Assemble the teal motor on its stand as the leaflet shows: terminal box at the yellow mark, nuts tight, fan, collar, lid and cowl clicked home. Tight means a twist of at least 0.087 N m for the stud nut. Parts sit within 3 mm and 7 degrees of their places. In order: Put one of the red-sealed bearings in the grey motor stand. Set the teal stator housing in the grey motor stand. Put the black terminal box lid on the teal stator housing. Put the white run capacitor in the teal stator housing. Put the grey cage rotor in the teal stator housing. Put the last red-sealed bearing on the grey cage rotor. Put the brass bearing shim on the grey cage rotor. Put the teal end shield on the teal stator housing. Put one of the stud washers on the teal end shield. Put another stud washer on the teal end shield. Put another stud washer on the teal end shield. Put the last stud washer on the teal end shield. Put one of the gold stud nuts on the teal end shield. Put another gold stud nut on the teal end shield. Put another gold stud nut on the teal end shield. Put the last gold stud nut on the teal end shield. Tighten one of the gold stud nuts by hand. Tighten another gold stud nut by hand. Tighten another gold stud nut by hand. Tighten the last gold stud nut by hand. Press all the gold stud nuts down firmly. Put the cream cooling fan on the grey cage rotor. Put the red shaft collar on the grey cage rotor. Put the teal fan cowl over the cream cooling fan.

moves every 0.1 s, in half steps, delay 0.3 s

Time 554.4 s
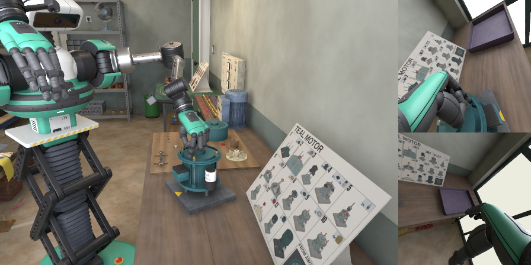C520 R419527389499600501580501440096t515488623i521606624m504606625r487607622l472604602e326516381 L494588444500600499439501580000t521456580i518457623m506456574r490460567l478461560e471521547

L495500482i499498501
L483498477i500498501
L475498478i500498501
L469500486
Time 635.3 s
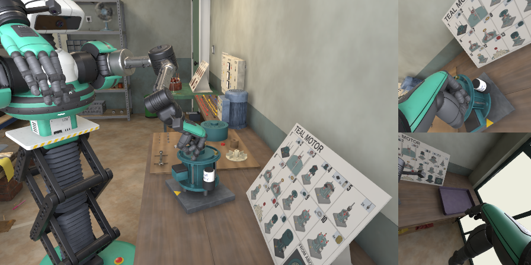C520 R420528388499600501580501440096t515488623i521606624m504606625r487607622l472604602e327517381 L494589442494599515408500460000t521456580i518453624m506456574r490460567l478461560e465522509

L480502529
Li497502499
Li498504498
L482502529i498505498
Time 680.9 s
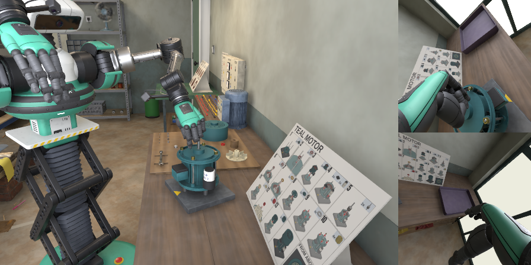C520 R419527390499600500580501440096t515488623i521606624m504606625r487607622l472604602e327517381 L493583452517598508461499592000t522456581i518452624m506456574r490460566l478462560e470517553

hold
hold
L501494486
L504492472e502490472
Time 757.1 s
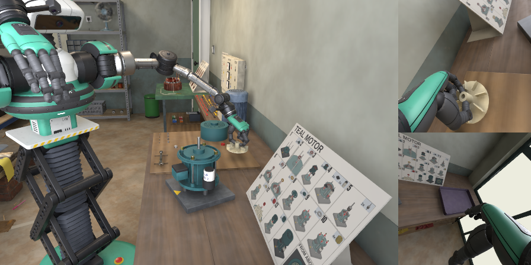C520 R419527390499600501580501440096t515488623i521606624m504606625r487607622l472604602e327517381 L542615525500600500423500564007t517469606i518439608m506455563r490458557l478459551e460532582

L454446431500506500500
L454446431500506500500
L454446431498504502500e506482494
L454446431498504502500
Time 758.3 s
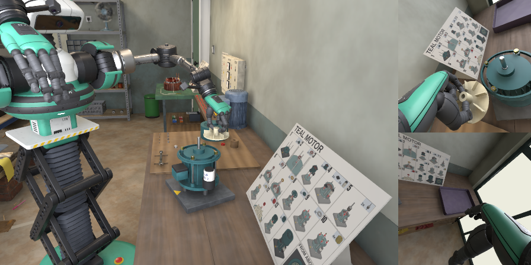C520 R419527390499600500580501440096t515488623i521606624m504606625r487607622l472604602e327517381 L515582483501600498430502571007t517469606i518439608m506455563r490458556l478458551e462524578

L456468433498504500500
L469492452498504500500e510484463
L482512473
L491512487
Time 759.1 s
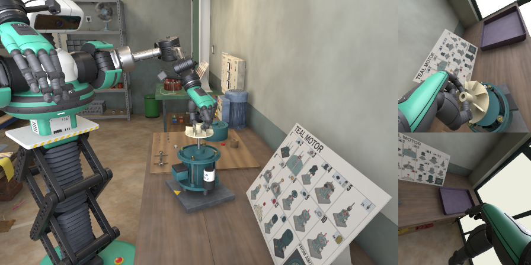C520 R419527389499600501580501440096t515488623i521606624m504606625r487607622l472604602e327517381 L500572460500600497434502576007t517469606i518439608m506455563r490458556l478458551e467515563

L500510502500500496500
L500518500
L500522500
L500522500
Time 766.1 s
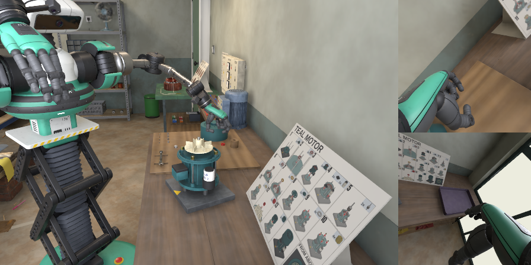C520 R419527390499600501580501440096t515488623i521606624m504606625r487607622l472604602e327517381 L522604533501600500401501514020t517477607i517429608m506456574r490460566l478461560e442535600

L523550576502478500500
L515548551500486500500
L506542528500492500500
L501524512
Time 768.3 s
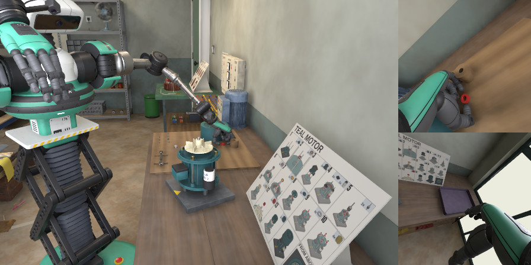C520 R419527390499600501580501440096t515488623i521606624m504606625r487607622l472604602e327517381 L530630561501600500401501487019t517477607i517430607m506456574r490460566l478461560e446535597

Lt501499500i501505500
Lt501498500
Lt500497500i500504501
Lt500496500i500504501
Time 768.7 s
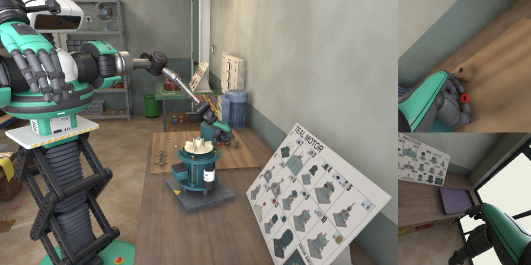C520 R419527390499600501580501440096t515488623i521606624m504606625r487607622l472604602e327517381 L530630561501600500401501486012t517472607i517434608m506456574r490460566l478461560e446535597

Lt500499500i499500500
L498500500t500499499i500502499m500500499r500500499l501500499
L498496500t501496497i501505497m500500497r500500497l501500497
L500486500t501493496i502507496
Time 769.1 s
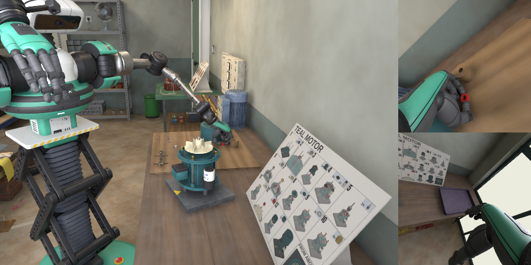C520 R419527390499600501580501440096t515488623i521606624m504606625r487607622l472604602e327517381 L530630561500600500401500487008t517470607i518439608m506456574r490460566l478461560e446535597

L500474500m500500497r500500497
L500468500t500493497i501509496m500500497r500500497l501499497
L500462498m500500497
L500462500t500494498m500500497r500500497
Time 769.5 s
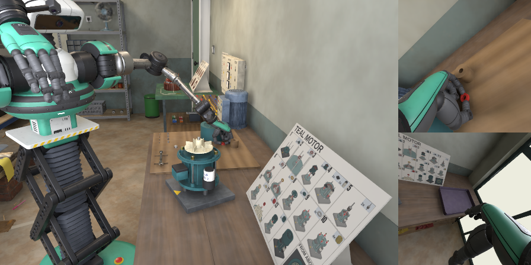C520 R419527390499600501580501440096t515488623i521606624m504606625r487607622l472604602e327517381 L530629561500600500401500487006t518469606i518439607m506456572r490460564l479461557e445535598

L500476500m500500497r500500497l500500498
hold
Lm500500497r500499497l500500498
hold
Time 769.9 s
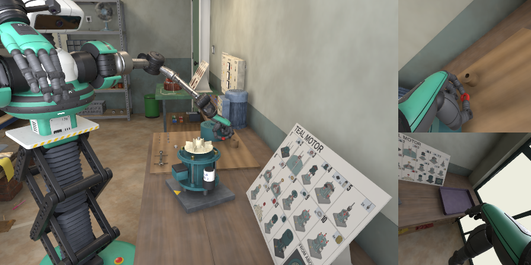C520 R419527390499600501580501440096t515488623i521606624m504606625r487607622l472604602e327517381 L530621561500600500401500487006t518468606i518439608m506456569r490460561l479460555e442535600

L498498496m500500497l500499499
L495490482500504500500
L488482463500508500500m500499498r499499499l500499499
L482474439500514500500
L475466420500518498500
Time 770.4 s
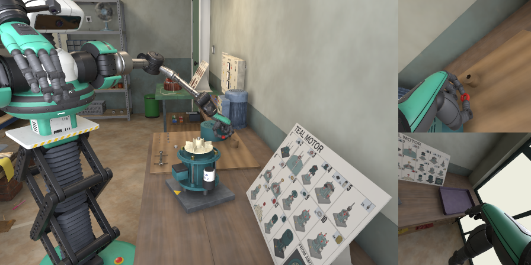C520 R419527390499600501580501440096t515488623i521606624m504606625r487607622l472604602e327517381 L530620561500600500401500487006t518468606i518439608m506456565r490459557l479460552e441535601

L472460410500520498500t499494497r500499499l500499499
L472460406500522500500
L472460406500522500500
L472460406500522500500
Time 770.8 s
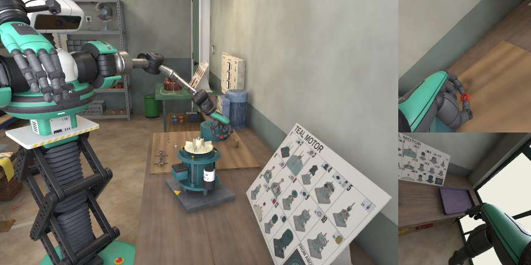C520 R419527390499600500580501440096t515488623i521606624m504606625r487607622l472604602e327517381 L526615548501600500400501496006t518468606i518439608m506455563r490458557l478459551e442534600

L472460406500522500500
L472460406500522500500
L472460406500520500500
L472458408500520500500
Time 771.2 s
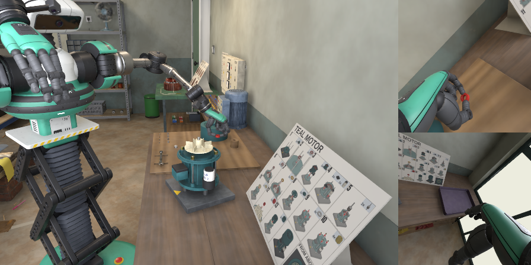C520 R419527390499600500580501440096t515488623i521606624m504606625r487607622l472604602e327517381 L520606528501600500401501513006t518468606i518439608m506455563r490458556l478458551e446533597

L472458408500522500500
L472460408500522500500
L472460406500522498500
L474460406500522498500e538478442
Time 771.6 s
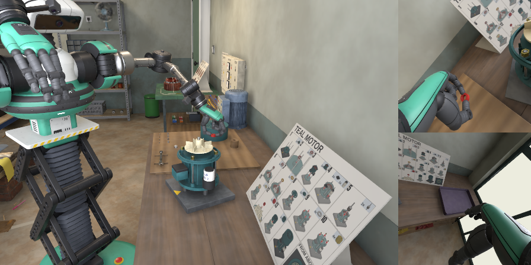C520 R419527390499600500580501440096t515488623i521606624m504606625r487607622l472604602e327517381 L514597507502600500404502528006t518468606i518439608m506455563r490458556l478458551e454531590

L474460406498520500500
L472458408498520500500
L472462410500522500500
L475462416500520498500
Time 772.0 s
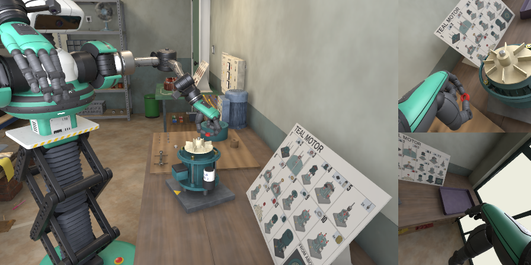C520 R419527390499600500580501440096t515488623i521606624m504606625r487607622l472604602e327517381 L508589486503600501410502544006t518468606i518439608m506455563r490458556l478458551e462528579

L480470433498516498500e518480447
L485480453498510500500
L493488478
L498492494498502500500
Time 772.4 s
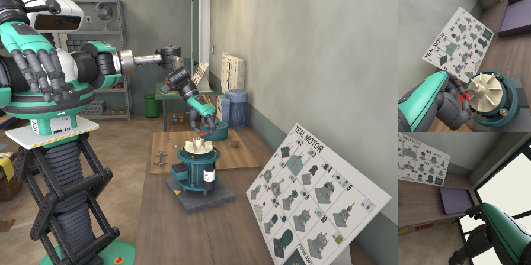C520 R419527390499600500580501440096t515488623i521606624m504606625r487607622l472604602e327517381 L502580466503600500418503557006t518468606i518439608m506455563r490458556l478458551e468524565

hold
hold
L498512500
L496522500
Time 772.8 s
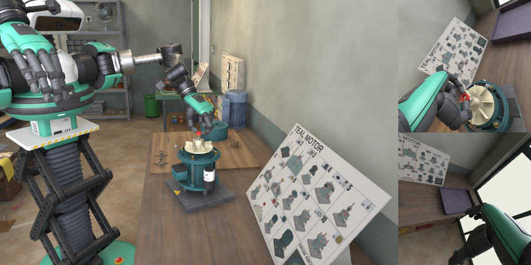C520 R419527389499600501580501440096t515488623i521606624m504606625r487607622l472604602e327518381 L500577459503600499421503561006t518468606i518439608m506455563r490458556l478458551e469522560

L498524502
L500522502
L500514502
hold
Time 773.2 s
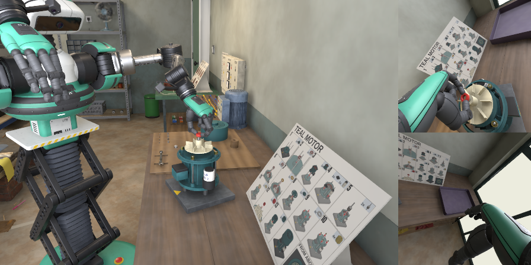C520 R419527390499600501580501440096t515488623i521606624m504606625r487607622l472604602e327518381 L500579459503600499421503562006t518468606i518439608m506455563r490458556l478458551e469523560

hold
L500504500
hold
Lt499496498i501507496r500499500
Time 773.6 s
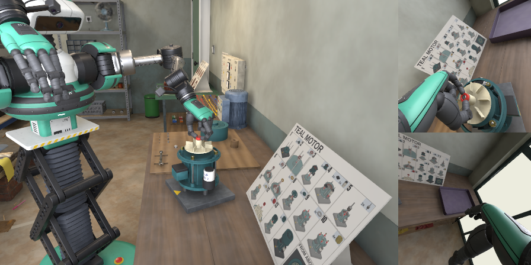C520 R419527390499600500580501440096t515488623i521606624m504606625r487607622l472604602e327518381 L500582460503600499421504561006t518468606i518439608m506455563r490458556l478458551e469524560

Lt500499500i501503499r500499500
Lt500501500i500499500r500501500
Lt500502500i500499500r500501500
Lt500503500i500498500
Lt500503501i500498500
Lt499504500i499496500
Lt500502500i499496500m500501503r500501502l500501501
Lm500501506r500501506l501502505
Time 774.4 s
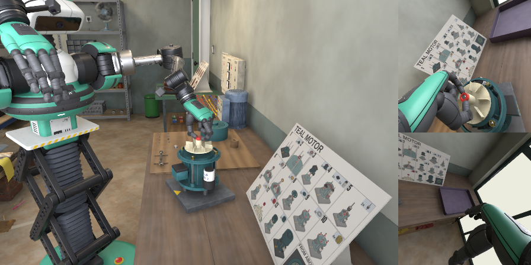C520 R419527390499600501580501440096t515488623i521606624m504606625r487607622l472604602e327518381 L500582460503600499421503561009t518470606i518438607m506455563r490458556l478458550e469524560

Ll500502504
Lm500500506l501502504
L500494500m500500506r500500502l500501504
L500488500r500500502
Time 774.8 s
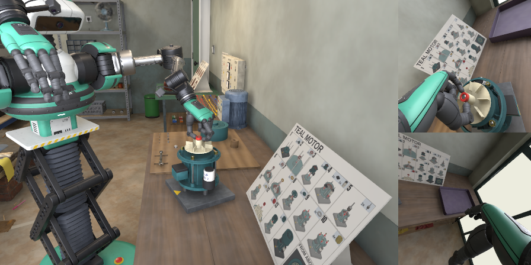C520 R419527390499600500580501440096t515488623i521606624m504606625r487607622l472604602e327518381 L500582460503600499421503561014t517473606i517433608m506456565r490459558l478459552e469524560

L500484500r500500502l500499503
L500486500m500500501r500500502l501500502
L500492500r500500502
hold
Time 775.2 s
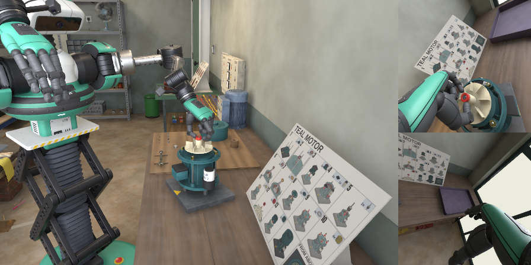C520 R419527390499600501580501440096t515488623i521606624m504606625r487607622l472604602e327518381 L500581460503600499421503561014t518473607i517433608m506457573r490459563l478461557e469524560

Lr500500502
hold
Lt500497500i500503500
Lt500495500i501505500
hold
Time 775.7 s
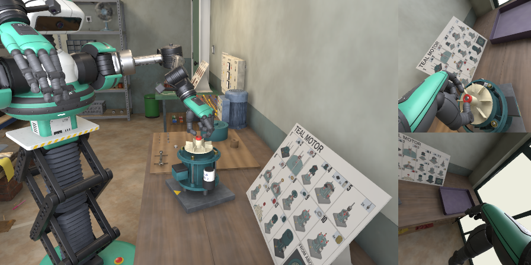C520 R419527390499600501580501440096t515488623i521606624m504606625r487607622l472604602e327518381 L500579460503600499421503561014t518473607i517433608m506457574r490459566l479461559e469523560

Lt500497500i501505500
Li500505500
Lt500499500i500505500
Lt500498500
Lt500497500
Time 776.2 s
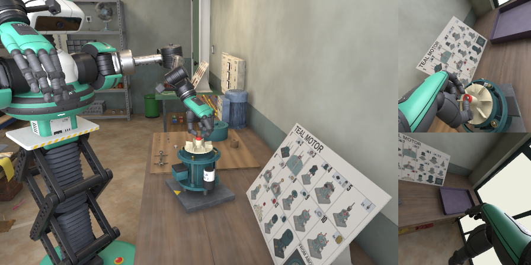C520 R419527390499600501580501440096t515488623i521606624m504606625r487607622l472604602e327518381 L500579460503600499421503561007t518469607i518438608m506457574r490459566l479461559e469523560

Lt500496500
Lt500500499i500502499r500500499
Lt500498498i501504498m500500499r500500498l500500499
Lt500501500i500501500m500500501r500501500l500499500
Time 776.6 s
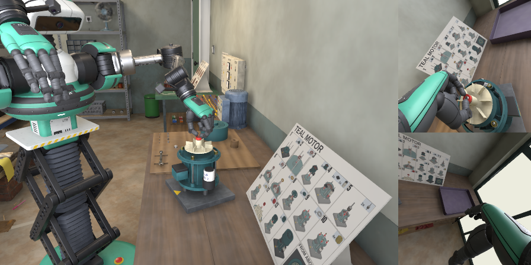C520 R419527390499600501580501440096t515488623i521606624m504606625r487607622l472604602e327518381 L500579460503600499421503561002t518466607i518443608m507457574r490459566l479461559e469523560

Lt500498499i500502499m499500500r500501500
Lt500500501i500498501m500500501r500500501l500500501
Lt500499501i500498501
Lt500499501
hold
L498506502
L498512502
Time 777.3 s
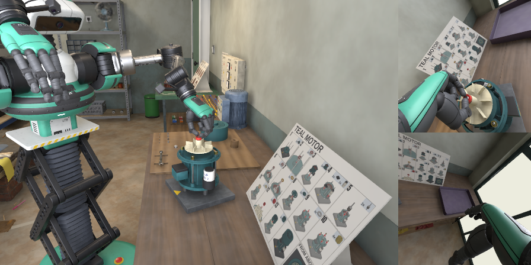C520 R419527390499600501580501440096t515488623i521606624m504606625r487607622l472604602e327518381 L500579460503600499421503561000t518464606i519443608m507457574r490460566l479461560e469523560

L500516500
L500522502
L500528502
L500534502t500501501
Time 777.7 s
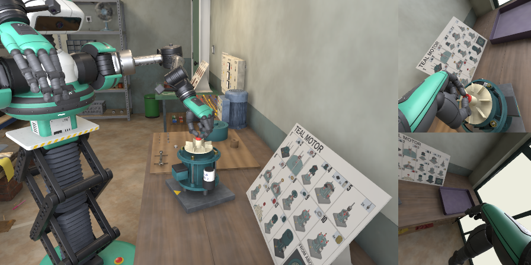C520 R419527390499600500580501440096t515488623i521606624m504606625r487607622l472604602e327518381 L500580460504600498421504561000t518463606i519443607m507457574r490460566l479461560e469523560

L500534502504500502500t500499500i500502500m500500499r500500499l500500499
Lt501498500i500503500m500500497r500500497l500500497
hold
Lm500500497r500500497
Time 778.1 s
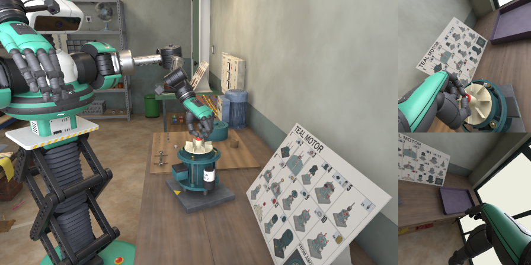C520 R418527390499600500580501440096t515488623i521606624m504606625r487607622l472604602e327518381 L500581459504600497421505561000t517463604i519442606m507457574r490460566l479461560e469524560

Lm500500497r500500497l501499498
hold
L502526502t501498502r500499499
L502518502t501501502i500498502m500500501r500500501l500500501
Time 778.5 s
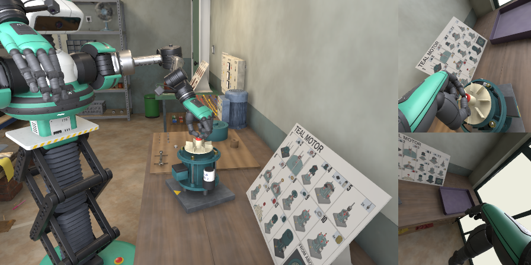C520 R418527390499600500580501440096t515488623i521606624m504606625r487607622l472604602e327518381 L500581459504600498421505561000t517463603i519444605m507457571r490460563l478461557e469524560

L500510502t501507504i499493503m500500502r500500502
L502502502t500509503i498490503m500500505r499499503l500500502
L502496502t500511504i498489503m500501503r500500502l500500502
L500496502t500511504i498490502m500500502r500500502
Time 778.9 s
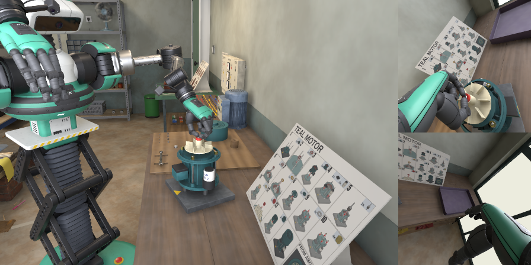C520 R419527390499600500580501440096t515488623i521606624m504606625r487607622l472604602e327518381 L500581459504600498421504561000t517463603i519443605m507457570r490459562l479460556e469524560

Lt500508502i499497500m499500501l500500501
Lt500503500r500500502l500501501
L500500500t500499499i500502500
L500508498t500497499
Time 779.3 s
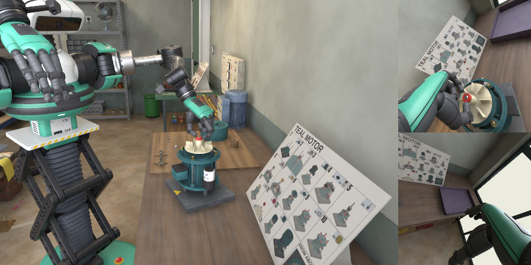C520 R419527389499600501580501440096t515488623i521606624m504606625r487607622l472604602e327518381 L500580460503600499421503561015t517474608i517432608m507457573r490459565l479460558e469524560

L500514500
L500510500
hold
hold
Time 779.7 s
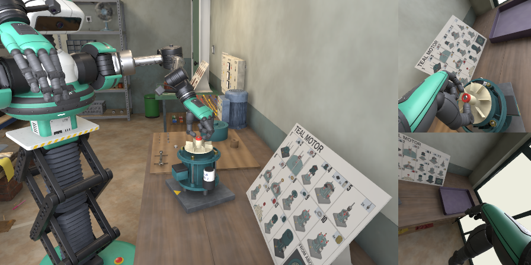C520 R419527390499600500580501440096t515488623i521606624m504606625r487607622l472604602e327518381 L500581460503600499421503561015t517474607i517433608m506457574r490459566l478461559e469524560

Lt500501500
Lt500497500i501505500
hold
Lt500496500i501505500
Lt500497500i500505500
Lt500497500i500505500
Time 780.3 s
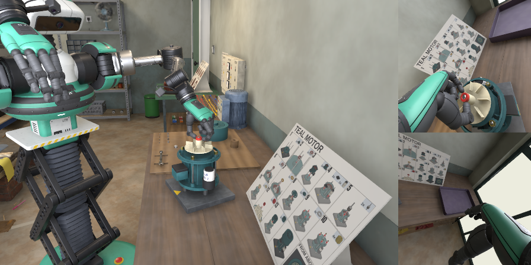C520 R419527390499600501580501440096t515488623i521606624m504606625r487607622l472604602e327518381 L500582460503600499421503561012t517472607i518435608m506457574r490459566l478461559e470525560

Lt500499500i500501500
Lt500496497i501506496m500499499r500500499
Lt501490494i502511493m501500497r500500497l501500497
Lt502486493i503515491
Lm500500497r500500497
Lt502485493i504517491m500500497r500500497l501499497
Lm500500497
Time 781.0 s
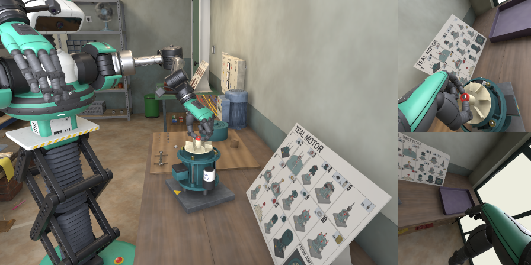C520 R419527390499600501580501440096t515488623i521606624m504606625r487607622l472604602e327518381 L500582460503600499421503561007t517469606i518438608m506457573r490459565l479461559e470525560

Lt502485492m500500497r500500497
Lm500500497r500500497l500500498
hold
Lm500500497r500499497l500500498
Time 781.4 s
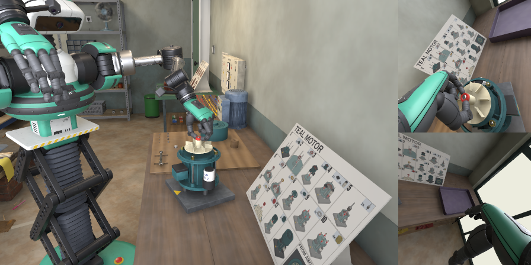C520 R419527390499600500580501440096t515488623i521606624m504606625r487607622l472604602e327518381 L500582460503600499421503561007t517469607i518439609m506457569r490459561l479460555e470525560

L500498500
L500494500
L500492500m500499499r499499499l500499499
hold
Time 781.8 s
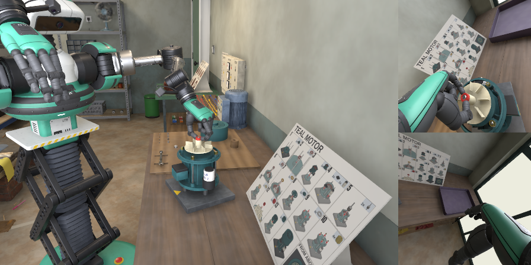C520 R419527390499600501580501440096t515488623i521606624m504606625r487607622l472604602e327518381 L500582460503600499421503561007t518469607i518439609m506457566r491459558l479460553e470525560

hold
Lt501485492i503516490m500499499r500499499l500499500
Lt500492497i501508496
Lt499500500i499500500m500501500r500501500l500501500
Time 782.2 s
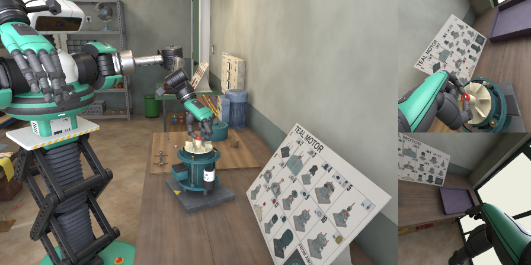C520 R419527389499600501580501440096t515488623i521606624m504606625r487607622l472604602e327518381 L500582460503600499421503561007t518469607i518439609m506456564r490458557l479459551e470524560

Lt500501500i497499500m500501501r500501500l500501500
Lt501503500i499497500
Lt501503500i500497499
Lt500504499i499496499
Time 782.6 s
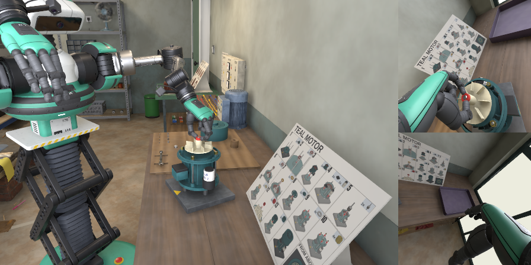C520 R419527390499600500580501440096t515488623i521606624m504606625r487607622l472604602e327518381 L500581460503600499421503561007t517469608i518440609m506455563r490458556l478459551e470524560

Lt499506500i499492499m500500504r500501504l501500502
Lt499503499i499494499m500500506l501501505
Lm500501507r500499505
Lm500500506r500500505
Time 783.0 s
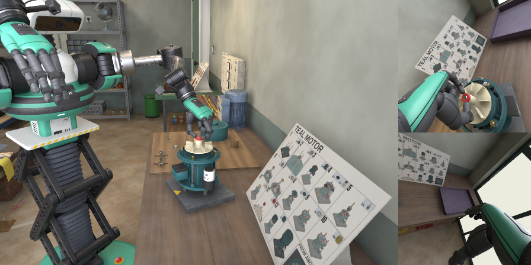C520 R419527390499600500580501440096t515488623i521606624m504606625r487607622l472604602e327518381 L500581460503600499421503561012t518473608i517436609m506456564r490459557l478459551e469524560

L500494500m500500505r500501504l500500502e498488502
L500484500r500501503l500500502e498486502
L498478500r500500502
L498484502l500500502
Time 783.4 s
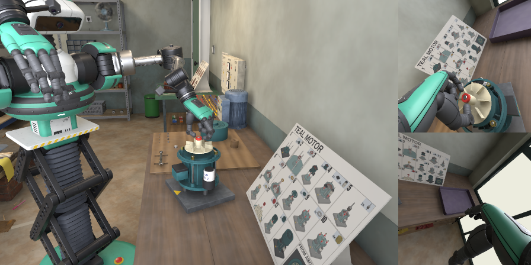C520 R419527390499600501580501440096t515488623i521606624m504606625r487607622l472604602e327518381 L500581460503600499421503561018t517476607i517430608m506457571r490459562l479460556e469524560

L502480500r500500501
hold
hold
hold
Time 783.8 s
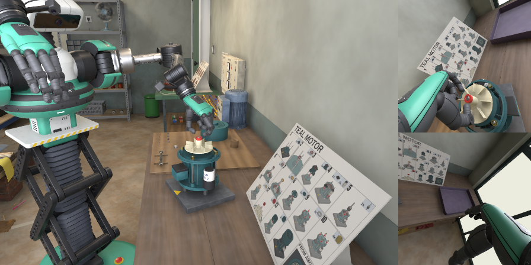C520 R419527390499600501580501440096t515488623i521606624m504606625r487607622l472604602e327516381 L500577460503600499421503561018t517476607i517430608m506456574r490460565l478461558e469522560

hold
Lt500502504i500496506m499500505
Lt501513514i501484515m499497523
Lt500526517i504472516m499475543
Lt500531512i504473510m500443544
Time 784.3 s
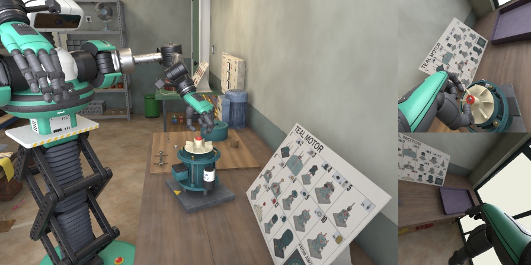C520 R419527390499600501580501440096t515488623i521606624m504606625r487607622l472604602e327516381 L500576460503600499421503561018t517476607i517430608m506457574r490460566l478461559e469522560

Lt500523504i506481502m501441528
Lt498512500m502464508
Lt498505499i503497499m501484500
hold
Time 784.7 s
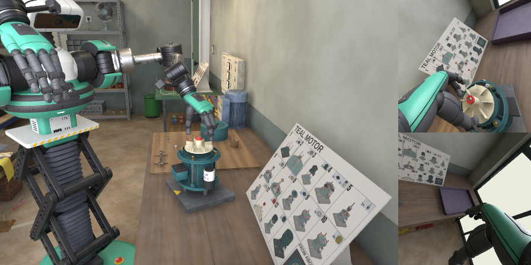C520 R419527390499600501580501440096t515488623i521606624m504606625r487607622l472604602e327516381 L500576460503600499421503561079t517504624i520399625m505421623r490460566l478461559e469522560

hold
L503500520t499496501i500503501m500504500
L505502542500498500500t500490501i500508500m500511500
L509506569t500488501i500510500m500511500
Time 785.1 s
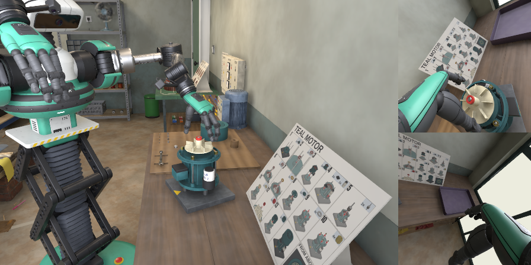C520 R419527390499600501580501440096t515488623i521606624m504606625r487607622l472604602e327516381 L500576460503600499421503561096t515512623i523396625m506394626r490460566l478461559e469522560

L514510589500498500500t500487500i500509499m500511500
L515510601500496502500t500489500i500509500m500512500
L515512603500496502500t500489500i500510500m500512500
L515512603500496502500t500493500i500505500m500505500
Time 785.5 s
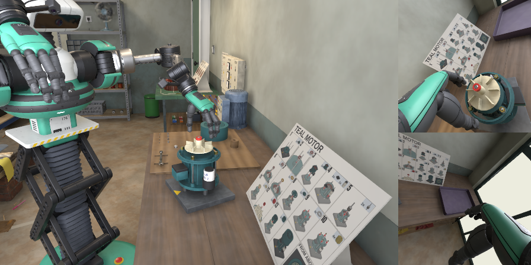C520 R419527389499600501580501440096t515488623i521606624m504606625r487607622l472604602e327516381 L502577471503600499420503561081t516501625i523406626m506404626r490460566l478461559e467523568

L515512601502496500500i500504500m500504500
L517512601502496500500t500497500i500501500
L517512603500496502500t500490499i500505500m500506499r500500498l501500499e434526560
L517514603500496502500t500499500i500501500m500501500r499500500l501500501e432528554
